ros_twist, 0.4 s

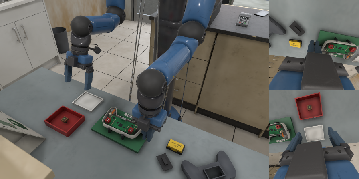R 506 -144 987, 35 0 -94, 0 -100 0, 94. L 567 210 939, 0 0 -100, 0 -100 0, 6. Base. Camera 934 371 1472, -67 -38 -64, -50 87 0

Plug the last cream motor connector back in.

right_twist: {linear: {x: 0.000, y: 0.000, z: 0.000}, angular: {x: 0.00, y: 0.00, z: 0.00}}
right_gripper: {position: 0.094}
left_twist: {linear: {x: -0.076, y: -0.140, z: 0.005}, angular: {x: 0.00, y: 0.00, z: 0.00}}
left_gripper: {position: 0.000}
cmd_vel: {linear: {x: 0.000, y: 0.000}, angular: {z: 0.000}}
